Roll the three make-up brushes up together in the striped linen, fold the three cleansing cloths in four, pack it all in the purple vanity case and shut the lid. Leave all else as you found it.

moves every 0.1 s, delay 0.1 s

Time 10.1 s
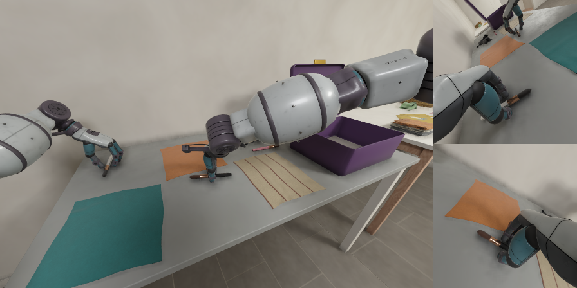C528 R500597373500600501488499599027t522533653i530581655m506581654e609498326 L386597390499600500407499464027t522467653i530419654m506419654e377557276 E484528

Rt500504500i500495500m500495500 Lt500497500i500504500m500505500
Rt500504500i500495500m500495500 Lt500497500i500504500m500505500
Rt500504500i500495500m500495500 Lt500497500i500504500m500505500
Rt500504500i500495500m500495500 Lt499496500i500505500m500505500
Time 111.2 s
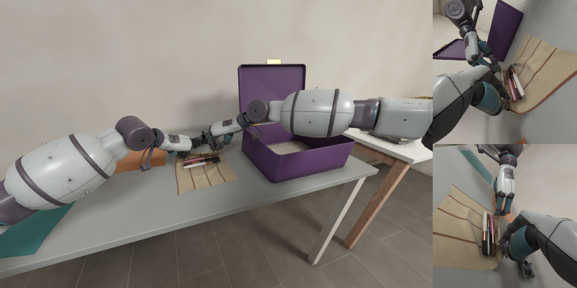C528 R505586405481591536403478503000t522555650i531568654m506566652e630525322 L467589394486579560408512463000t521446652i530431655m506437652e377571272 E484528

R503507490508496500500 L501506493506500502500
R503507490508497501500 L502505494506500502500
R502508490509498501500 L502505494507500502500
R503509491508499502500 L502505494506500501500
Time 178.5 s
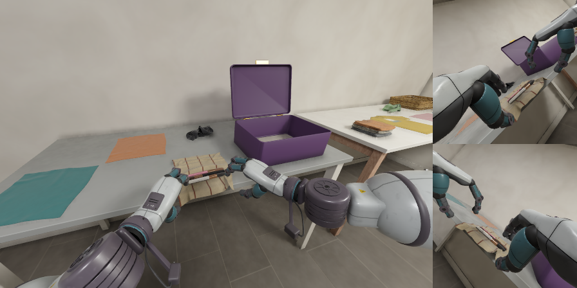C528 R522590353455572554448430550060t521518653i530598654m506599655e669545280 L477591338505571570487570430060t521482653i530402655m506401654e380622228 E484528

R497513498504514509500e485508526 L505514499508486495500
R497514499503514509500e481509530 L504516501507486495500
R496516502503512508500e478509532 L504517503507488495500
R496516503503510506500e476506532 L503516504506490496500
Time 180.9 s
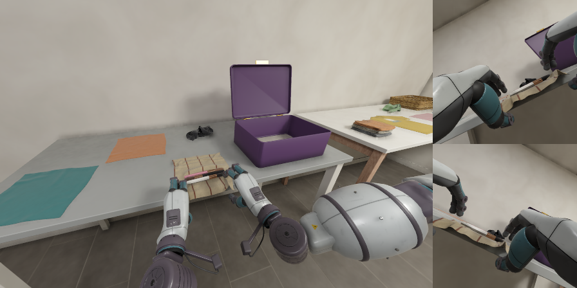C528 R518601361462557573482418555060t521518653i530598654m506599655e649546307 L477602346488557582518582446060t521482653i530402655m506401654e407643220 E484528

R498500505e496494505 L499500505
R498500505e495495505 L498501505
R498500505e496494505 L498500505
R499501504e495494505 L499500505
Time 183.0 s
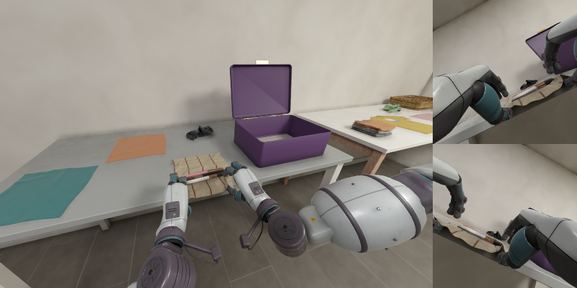C528 R517597362462557573482418555034t522530653i530585654m506584655e647541309 L476597348488557581518582445028t522465652i530419654m506414654e407643224 E484528

R500497499t500507498i500496499m500497499 L500496499t499503501m500499501
Rt500501500i500499500m500499500 L500497499t501492499i500505499m500502500
R500499500t500502500 Lt500499500i500501500
Rt500507498i500496499m500497499 Lt500497499i500503499
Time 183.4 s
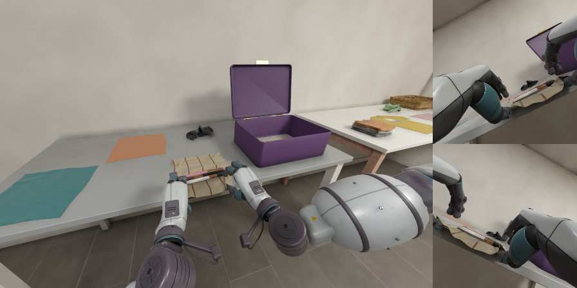C528 R517596362462557573482418555028t522534653i530582654m506582654e648540308 L476596348488557582518582445025t522464653i530420654m506416655e407642225 E484528

Rt500499500i500500501m500501500 Lt499503501i500497501
Rt500502500i500499500m500499500
Rt500501500i500499500m500499500
Rt500498501i500501500m500501500 Lt500501500
hold
Rt499498501i500500501m500499501 Lt500498500i500503500m500501500
R500499501500499500500t500501500i500499500m500499500 L501501500499500500500i500503499
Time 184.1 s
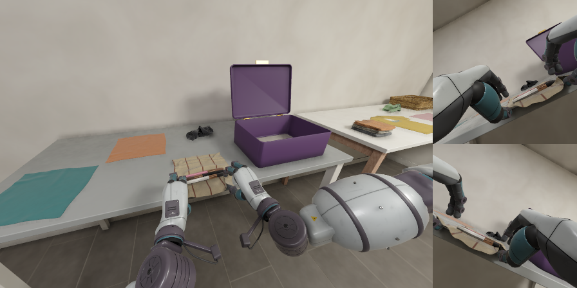C528 R517596362462557573482418555027t522535653i530582654m506582654e648540308 L476596348488557581518582445028t521466653i530418655m506417654e408642225 E484528

R501498501t501508498i500494498m500497499 L501501499t501493498i500506498m500502499
R501500501t500503500i500497500m500498500 L501501499t500498500i500503500m500502500
R500501499t500503500i500499500m500499500 L501502498t500496500i500503500m500504500e498499499
R500502499t500504499i500499500 L501503499t500499501i500502501
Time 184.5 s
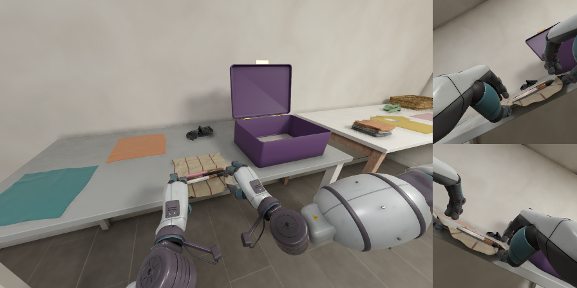C528 R517596362462557573482418555021t522537653i530578654m506579654e648540308 L477596348488557581518582445020t522461652i530423654m506419654e408643225 E484528

R500503499t500505499i500497499m500498500 L500503499t500497500i500504500m500504500
R500503499 L500503499t500496500i500504500m500504500
R500503499 L500502498t500496500i500505500m500504500
R501503498i500499500 L501502498t500496500i500505500m500504500
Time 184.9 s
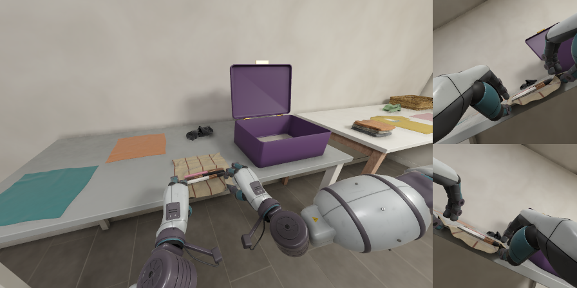C528 R517597362462557573482418555016t522541652i530576654m506578654e648540308 L477598347488557581518581445013t522459653i530426655m506424654e407643224 E484528

R501504498i500499500m500499500 L501503498t500496500i500505500m500504500
Rt500502500i500498500 Lt499496500i500505500m500504500
Rt500503499m500498499 L500501499t499496500i500505500m500505500
Rt499498501i500501501m500498500 Lt500496500i500506500m500505500
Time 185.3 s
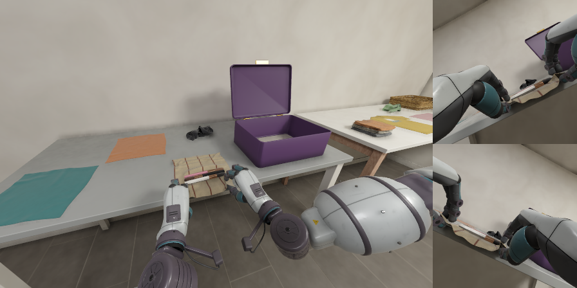C528 R518598361461557573482418554013t522543652i530575654m506577654e648541308 L477599346488557581518581445003t522454653i530432655m506429654e408643223 E484528

Rt499500501i500499501m500496500 Lt500496500i500506499m500505500
Ri500498501 Lt500495500m500505500
Rt500503500i500496500m500496500 Lt500493499m500505500
Rt500504500i500495500m500496500 Lt501496499i500503499m500502500
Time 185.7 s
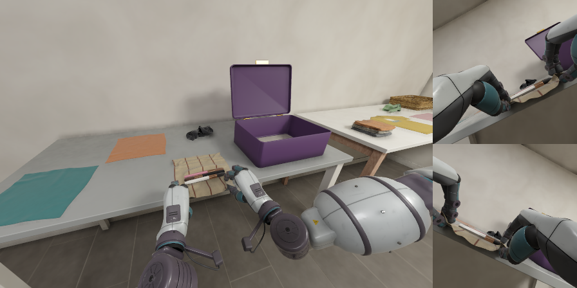C528 R518598361461557573482418554010t521543653i529574655m506573654e648541308 L477599346488557581518581445000t521452654i530436655m506435654e408643223 E484528

Ri500495500m500496500 Lt502486495i499511496m500503498
Rt500503500i500495500m500496500 Lt503477491i499517493m500505496
R500500500t500499500i500494500m500496500 Lt504470488i498521491m500507496
Rt500498500i500494500m500496500
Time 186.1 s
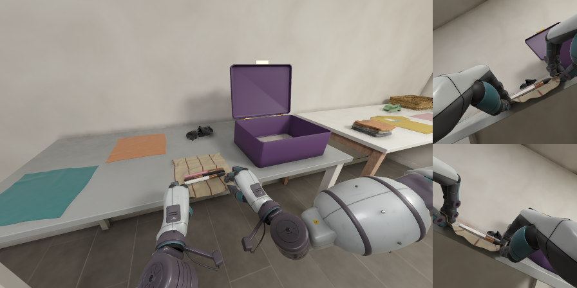C528 R518598361461557573482418555002t521546653i529568655m506568654e648541308 L477599346488557581518581445000t521451654i531435655m506438654e408643223 E484528

Ri500494499m500496500
Rm500495500 Li493518492
Rt500503500i500497499m500500499 Lt502474489
Rt501513496i500491497m500498498
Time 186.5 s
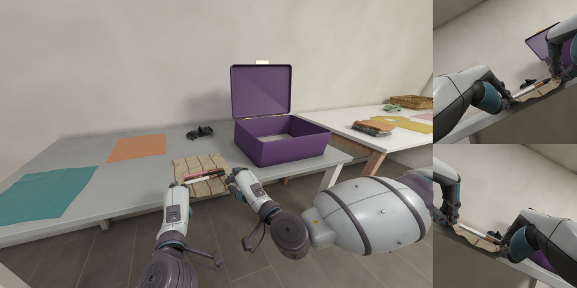C528 R518598361461557573482418554000t521544653i530562655m506563654e648541308 L477599346488557581518581445000t522448653i537438655m505439653e408643223 E484528

Rt503523492i499485494m500495497
Rt503526490i499482492m501493497
hold
hold
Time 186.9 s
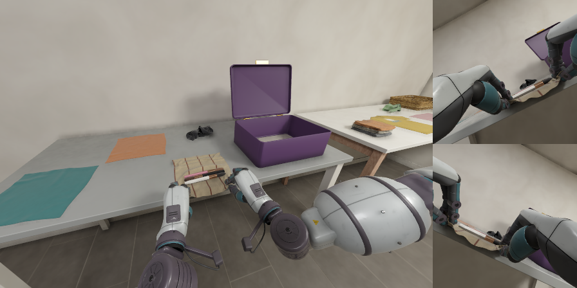C528 R518598361461557573482418555000t520547653i528562655m506560652e648541308 L477599346488557581518581445000t522448653i536437655m505439653e408643223 E484528

Rt504518494i503485494m500498499
Rt504514496i504488496m500499500
Rt503510498i503491497m500500501
Rt501505499i500494498m500502501
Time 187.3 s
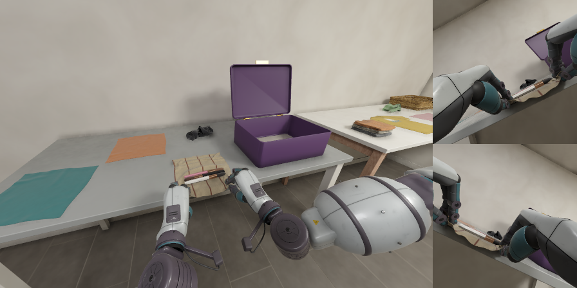C528 R518598361462557573482418555000t521547653i529562655m506560653e648541308 L477599346488557581518581445000t522448653i536437655m505439653e408643223 E484528

Rm499501500
Rt501506498
Rt501507498m500499500
Rt501506498
Rt501507498
Rt501508498i500493498
Rt502509497i500493497
Rt501508498
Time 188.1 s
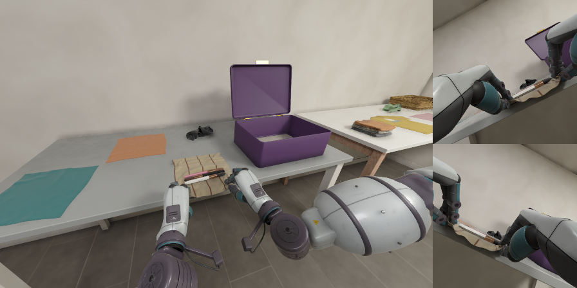C528 R518598361461557573482418555000t521547653i530562655m506561654e648541308 L477599346488557581518581445000t522448653i536437655m505439653e408643223 E484528

Rt501506499i499494498
hold
hold
hold
